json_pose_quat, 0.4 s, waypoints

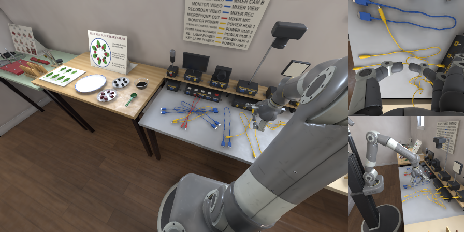R 540 -165 114, 11 1 -99, 99 7 12, 11, tips 0 -19 158, 30 121 160, 0 16 160, -30 117 163. Base. Head 16 52. Camera 12 177 701, 59 17 -79, 28 -96 0
{"arm": {"position": [0.540, -0.165, 0.114], "rotation": [0.040, 0.682, 0.729, 0.042], "gripper": 0.011, "thumb": [0.000, -0.019, 0.158], "index": [0.030, 0.121, 0.160], "middle": [0.000, 0.016, 0.160], "ring": [-0.030, 0.117, 0.163]}, "base": [0.000, 0.000, 0.000], "head": [0.281, 0.906]}

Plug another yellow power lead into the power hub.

{"arm": {"position": [0.472, -0.181, 0.113], "rotation": [0.037, 0.903, 0.427, 0.018], "gripper": 0.012, "index": [0.030, 0.126, 0.156], "ring": [-0.030, 0.121, 0.160]}, "head": [0.282, 0.906]}
